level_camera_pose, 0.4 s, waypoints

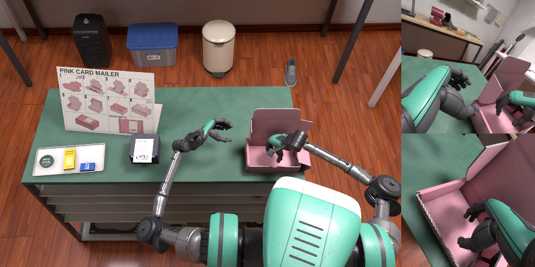R 280 1340 772, 6 99 -13, -44 14 89, 43, tips 15 18 125, 24 77 126, 6 76 126, -10 40 66, -22 39 60. L 89 1248 827, 89 46 0, -6 11 -99, 47, tips 15 -16 125, 21 -77 125, 4 -78 125, -12 -79 121, -27 -80 109. Base. Camera 2237, -2 83 55, 100 2 0
R570835443506599487456514589043t500500500i500500500m500500500r500500500l500500500 L522812457589546500494511401047t500500500i500500500m500500500r500500500l500500500 B500500500

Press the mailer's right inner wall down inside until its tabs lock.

R575819442502600494442507581063t500490499i499509499m500510499r500500499 L522812451582556484467523408047r500499500
